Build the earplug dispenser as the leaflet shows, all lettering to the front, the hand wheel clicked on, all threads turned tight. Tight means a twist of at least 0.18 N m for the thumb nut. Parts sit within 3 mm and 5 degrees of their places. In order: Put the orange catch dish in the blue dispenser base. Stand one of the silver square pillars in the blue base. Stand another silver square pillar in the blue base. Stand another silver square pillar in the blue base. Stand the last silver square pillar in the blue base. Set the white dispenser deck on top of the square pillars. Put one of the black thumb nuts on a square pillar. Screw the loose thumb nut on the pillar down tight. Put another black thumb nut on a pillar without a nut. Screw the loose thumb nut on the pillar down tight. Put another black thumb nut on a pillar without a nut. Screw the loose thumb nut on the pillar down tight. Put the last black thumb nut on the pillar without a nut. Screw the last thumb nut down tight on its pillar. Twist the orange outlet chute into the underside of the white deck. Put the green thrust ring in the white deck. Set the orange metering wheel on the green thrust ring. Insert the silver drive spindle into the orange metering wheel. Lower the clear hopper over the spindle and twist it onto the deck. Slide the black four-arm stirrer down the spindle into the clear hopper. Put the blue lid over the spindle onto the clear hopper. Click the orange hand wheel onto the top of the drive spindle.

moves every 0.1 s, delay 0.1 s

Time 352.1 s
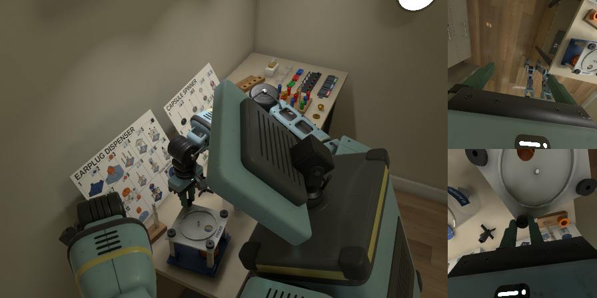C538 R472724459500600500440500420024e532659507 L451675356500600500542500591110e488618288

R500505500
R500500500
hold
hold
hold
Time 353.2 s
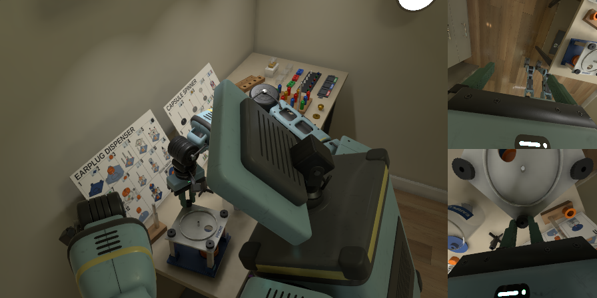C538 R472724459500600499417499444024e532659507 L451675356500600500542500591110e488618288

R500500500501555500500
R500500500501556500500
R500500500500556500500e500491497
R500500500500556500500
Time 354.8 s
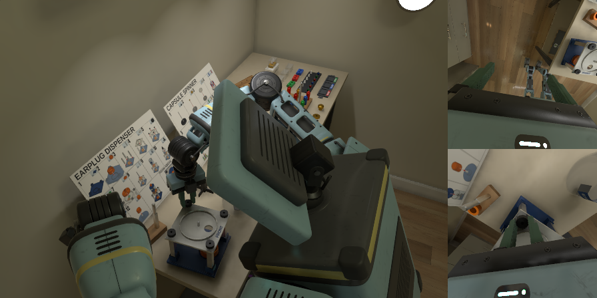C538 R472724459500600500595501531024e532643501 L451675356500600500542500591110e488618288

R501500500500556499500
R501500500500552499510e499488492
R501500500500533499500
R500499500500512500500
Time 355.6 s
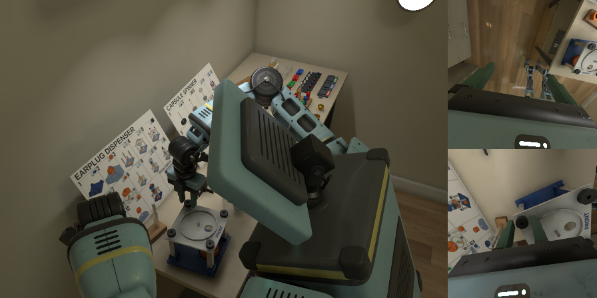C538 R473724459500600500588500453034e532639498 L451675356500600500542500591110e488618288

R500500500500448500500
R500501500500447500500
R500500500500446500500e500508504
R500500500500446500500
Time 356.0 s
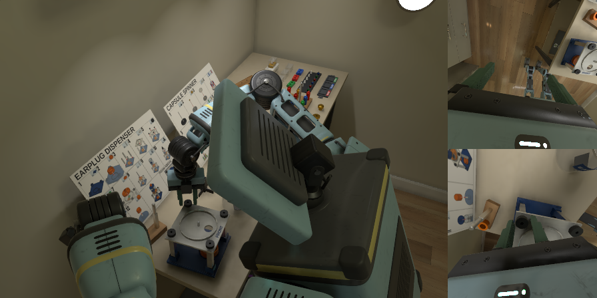C538 R473724459500600500595500531034e532645502 L451675356500600500542500591110e488618288

R500500500500447500500
R500500500500446500500
R500500500500446500500
R500501500500447500500e501507504
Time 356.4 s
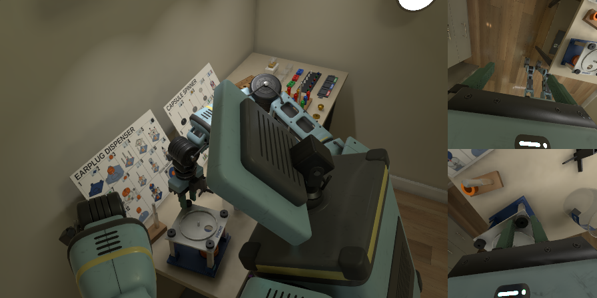C538 R472724459500600500543500590034e532650504 L451675356500600500542500591110e488618288

R500500500500446500500
R500500499500446500500
R500500500499446500500e499507502
R500500500500446500500
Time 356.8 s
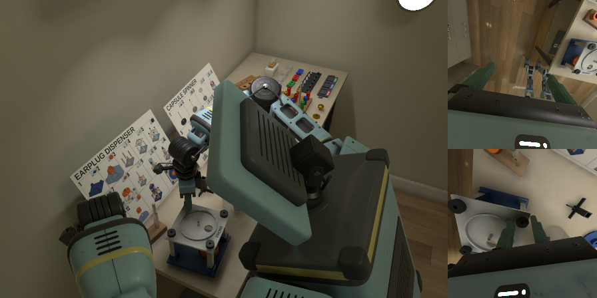C538 R473724459499600500475499597034e532652505 L451675356500600500542500591110e488618288

R500500500500446500500
R500501499500447500500
R500500500500447500500e500506502
R500500500499446500500
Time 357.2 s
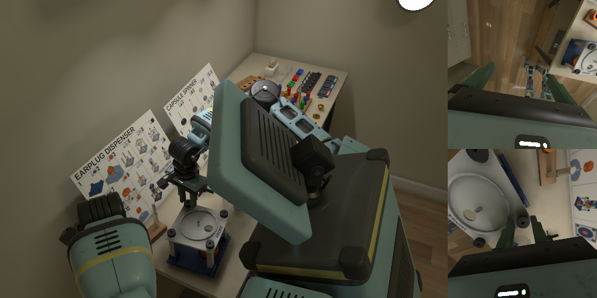C538 R472724459499600500413499549034e532655506 L451675356500600500542500591110e488618288

R500500500499446500500
R500501500500446500500e501505502
R500500500500446500500
R500500499500446500500
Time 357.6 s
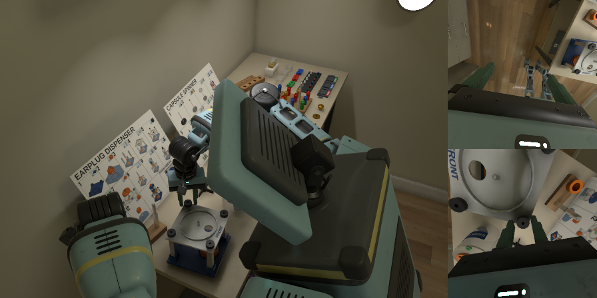C538 R473725459499600499408499462034e532658507 L451676356500600500542500591110e488618288

R500500500500446500500e500503501
R501500500500446500500
R500500500500446500500
R500501500500446500500
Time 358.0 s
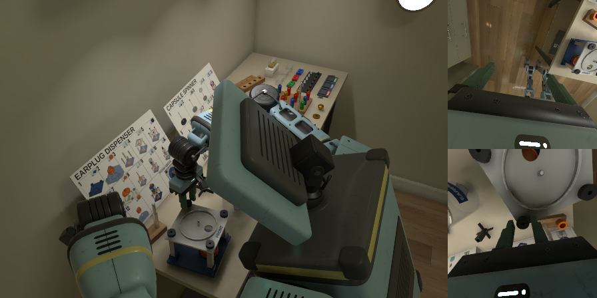C538 R473724459500600499464499407034e532661508 L451675356500600500542500591110e488618288

R500500500500446500500e500504501
R500499500500450500500
R501500500500469500500
R500500500500489500500
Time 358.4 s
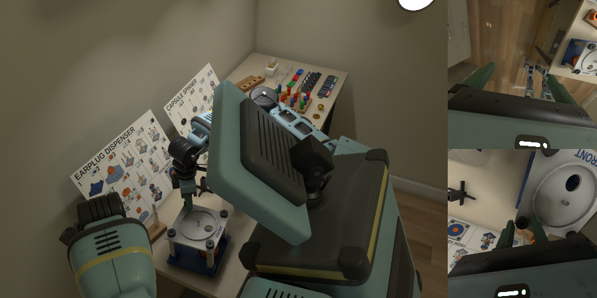C538 R473724459500600500536500407034e532663508 L451675356500600500542500591110e488618288

hold
R500500500500500500480
hold
hold
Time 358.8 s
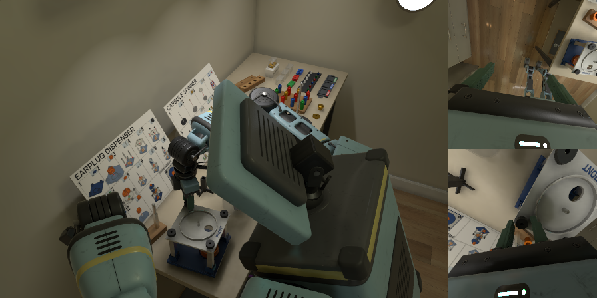C538 R473724459500600500540500408025e532663508 L451675356500600500542500591110e488618288

hold
hold
hold
R500500499500522500500
R500501499500545500500e500495499
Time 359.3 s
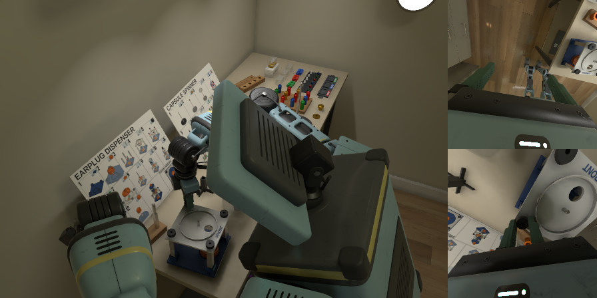C538 R473724459500600500537500407025e532663508 L451675356500600500542500591110e488618288

R500500500500553500500
R500500500500554500500
R500500500500554500500e500495499
R500500501500554499500
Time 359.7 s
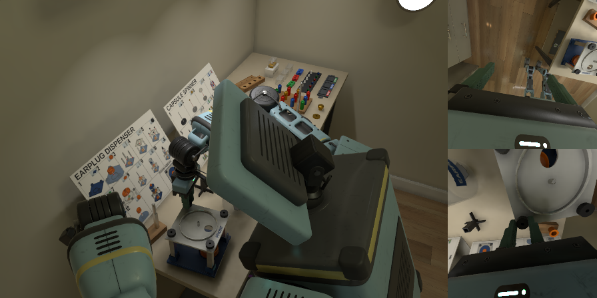C538 R473724459499600499451499413025e532660508 L451676356500600500542500591110e488618288

R500501501500554499500e500494499
R501501501501554499500
R501500500501554499500
R501500501501554499500e499493497
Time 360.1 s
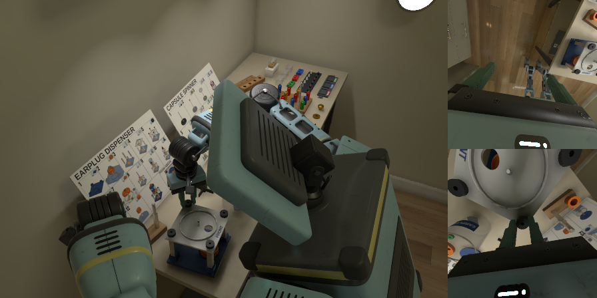C538 R472724459498600499403498475025e532658508 L451675356500600500542500591110e488618288

R501500501500553499500
R502500501500554499500e499490496
R502500501500554499500
R502500501500554498500
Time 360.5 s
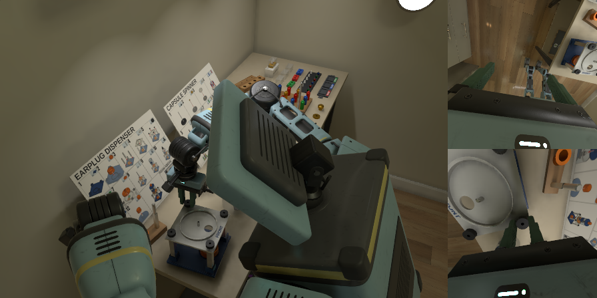C538 R472724459498600500410498544025e532655507 L451675356500600500542500591110e488618288

R502500500500554498500
R503500500500554499500e500492497
R503500500500554499500
R502500500500554499500
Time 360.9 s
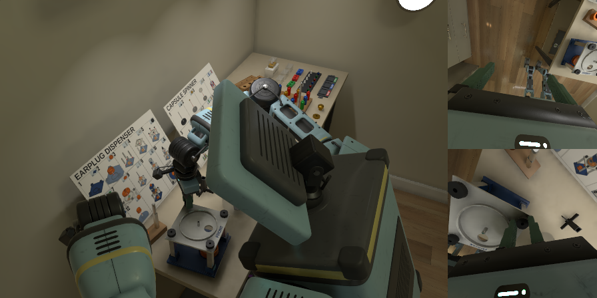C538 R472724459498600500469499595025e532653506 L451676356500600500542500591110e488618288

R502500500500553499500e499490495
R502500500500553499500
R502500500500554499500
R502500500500554499500
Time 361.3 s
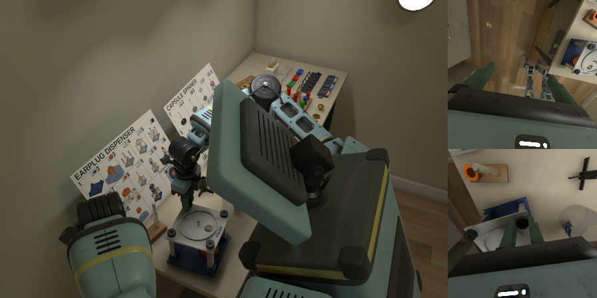C538 R472724459499600500555501583025e532648504 L451675356500600500542500591110e488618288

R502500499500554499500e499490494
R501500499500554499500
R501500499500554499500
R501500499500554499500e498488492
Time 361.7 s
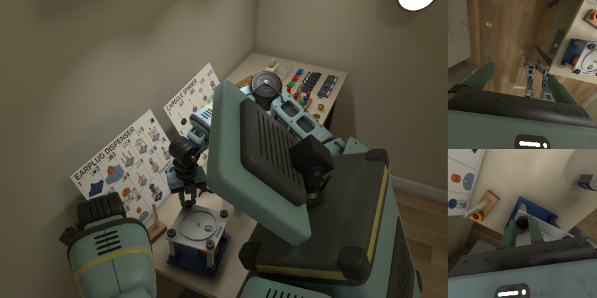C538 R472725459499600500598501517025e532644502 L451675356500600500542500591110e488618288

R501500500500553498500
R501500500500550498510
R501500500500532499509
hold
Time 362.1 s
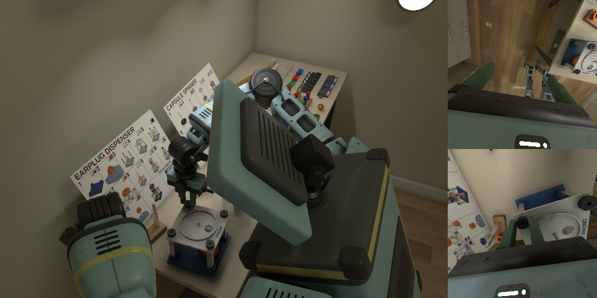C538 R473725459500600500588500453034e532640499 L451675356500600500542500591110e488618288

hold
R500500500500496500500
R500500499500478500500
R500500500500458500500
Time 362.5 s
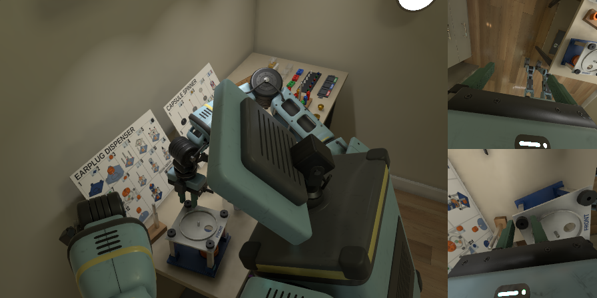C538 R473725459500600500590500457034e532640499 L451675356500600500542500591110e488618288

R500501501500448500500e501509506
R500500500500446500500
R500500499500446500500
R500500500500446500500
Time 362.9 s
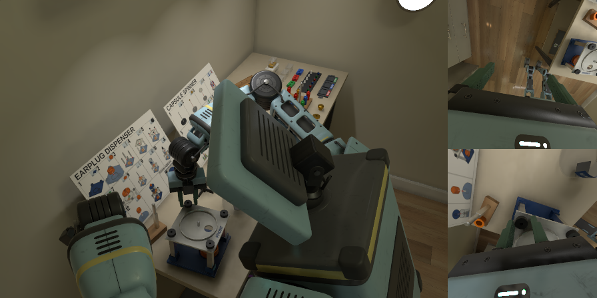C538 R473725459500600500591500541034e532645502 L451675356500600500542500591110e488618288

R500500501500446500500
R500500500500446500500e500506503
R500500500500446500500
R499500500500446500500
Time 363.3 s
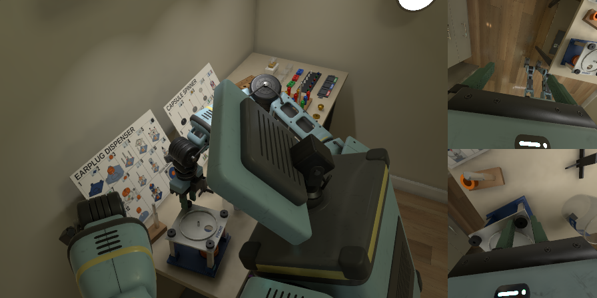C538 R473725459500600500543500590034e532648504 L451675356500600500542500591110e488618288

R500501500500447500500
R500500500500447500500
R500500500499446500500e501506503
R500500500500446500500
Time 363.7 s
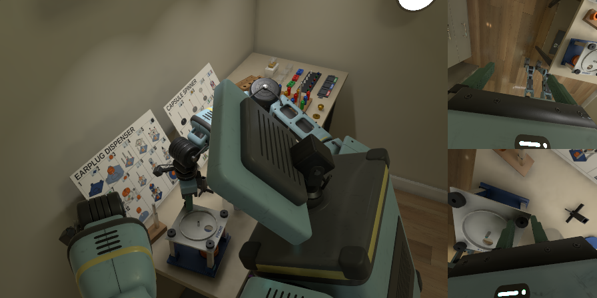C538 R473725459499600500456500590034e532653506 L451675356500600500542500591110e488618288

R500500500500446500500
R500501500500446500500
R500500500500446500500e499506501
R500500500500446500500
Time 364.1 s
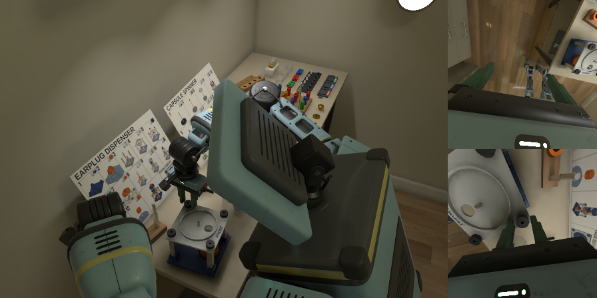C538 R473725459499600500405499530034e532656507 L451675356500600500542500591110e488618288

R500500499500446500500
R500500500500446500500e500504501
R500500500499446500500
R500500500499447500500
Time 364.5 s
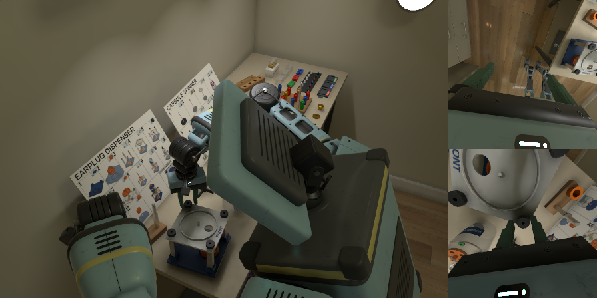C538 R473725459499600499412499452034e532659508 L451675356500600500542500591110e488618288

R500500500500447500500
R500500500500446500500e499503500
R500501500500446500500
R500500500500446500500
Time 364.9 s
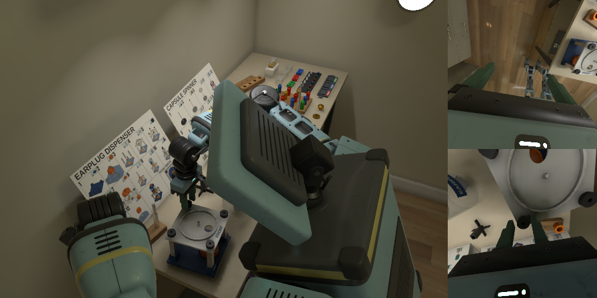C538 R473725459500600499473499404034e532661508 L451675356500600500542500591110e488618288

R500500500500447500500
R500500500500450500500e499503500
R500500500500468500500
hold
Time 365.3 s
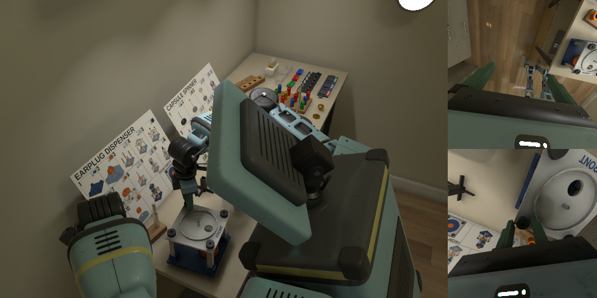C538 R473725459500600499536499407034e532663508 L451675356500600500542500591110e488618288

R500500500
R500501500500500500480
hold
hold
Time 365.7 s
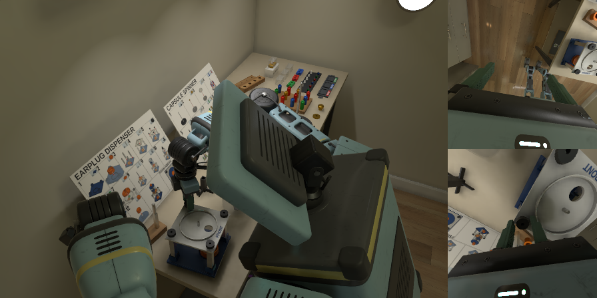C538 R473725459500600499540499409026e532663508 L451675356500600500542500591110e488618288

hold
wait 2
R500500500500522500500
R500500500500545500500e501496500
R500500500500553500500
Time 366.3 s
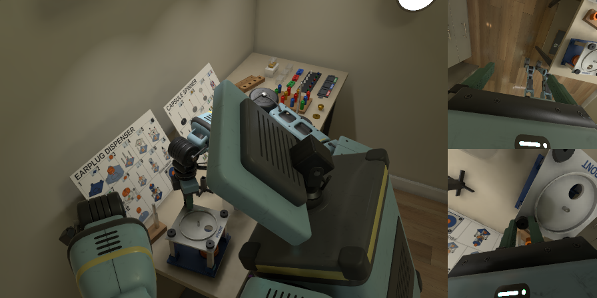C538 R473725459500600499528499404025e532663508 L451675356500600500542500591110e488618288

R500500500500553500500
R500500500501554500500e499494498
R500500501501554499500
R501500501500554499500e500492499
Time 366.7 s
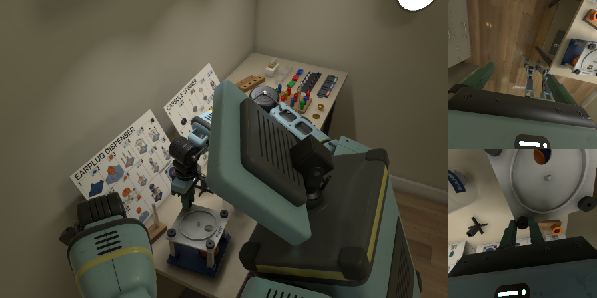C538 R473725459499600499451499413025e532661508 L451675356500600500542500591110e488618288

R501500501500554499500
R501500500501554499500
R501500501501554499500e499493497
R501500501501554499500
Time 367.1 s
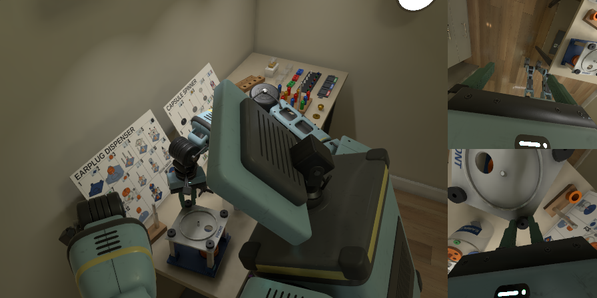C538 R472725459499600499401499484025e532658507 L451675356500600500542500591110e488618288

R502500501501554499500
R502500501500554499500e499493497
R502500501500554499500
R502500501500554499500
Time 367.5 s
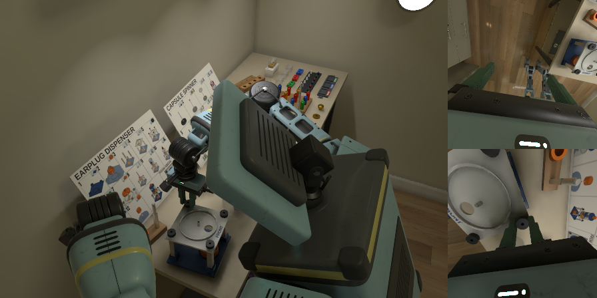C538 R472725459498600500420499560025e532655506 L451675356500600500542500591110e488618288

R503500501500554499500e498491495
R503500500500554498500
R503500500500554498500
R502500500499554499500
